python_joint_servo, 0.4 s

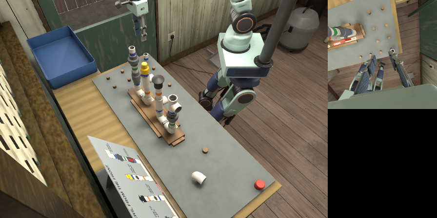R joints 0 20 1 96 0 64 -35, 513 10 250, -1 0 -100, 59 -81 -1, 46. Torso joints 415. Base. Camera 362 1001 926, 3 -61 -79, -100 -3 -1
arm.servo_j([-0.001, 0.353, 0.022, 1.679, -0.004, 1.117, -0.602])
arm.gripper.move(0.046)
torso.move(0.415)
base.move(0.000, 0.000, 0.000)

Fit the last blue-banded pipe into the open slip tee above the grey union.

arm.servo_j([0.096, 0.446, -0.004, 1.793, 0.001, 0.908, -0.725])
